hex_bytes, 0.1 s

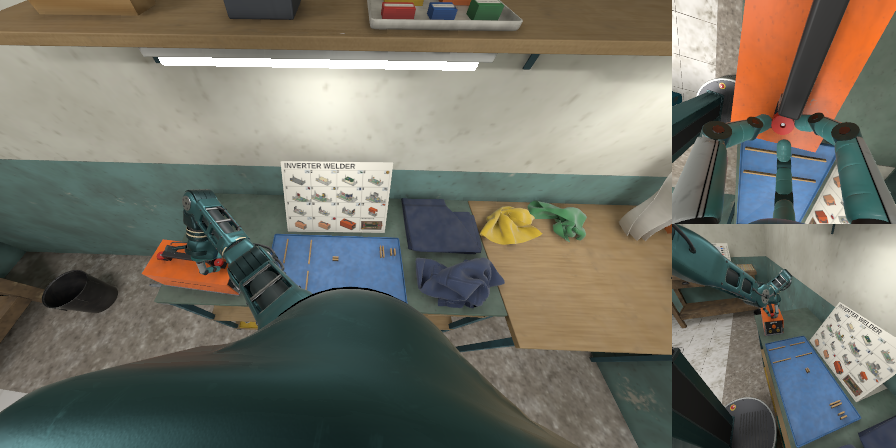R -381 695 296, 0 100 -1, 35 1 94, 30, tips 0 -25 152, 20 12 152, -19 11 152. Base. Camera 844, 0 84 54, 100 0 0

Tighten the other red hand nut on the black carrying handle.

80280180D801800880D5E8007F57F47DB7F47DF8247E47E2800800800
